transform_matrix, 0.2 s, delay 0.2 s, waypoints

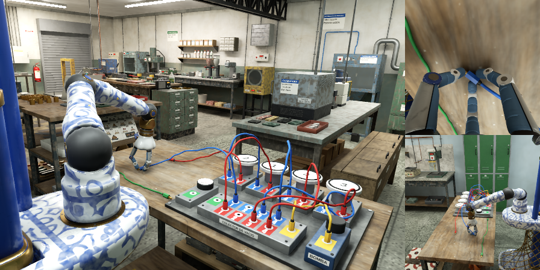R 477 329 876, -9 8 -99, 73 -67 -12, 22, tips 0 -24 146, 15 8 147, -14 8 147. Base. Camera -281 -651 1363, 74 62 -26, 65 -76 3
matrix: 0.673 0.734 -0.088 0.477 0.740 -0.668 0.080 0.329 0.000 -0.119 -0.993 0.876; gripper: 0.022; thumb: 0.000 -0.024 0.146; index: 0.015 0.008 0.147; middle: -0.014 0.008 0.147
base: 0.000 0.000 0.000

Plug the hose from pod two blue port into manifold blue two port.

matrix: 0.670 0.738 -0.086 0.477 0.742 -0.664 0.086 0.329 0.007 -0.121 -0.993 0.875; gripper: 0.006; thumb: 0.000 -0.021 0.146; index: 0.009 0.006 0.144; middle: -0.010 0.006 0.144
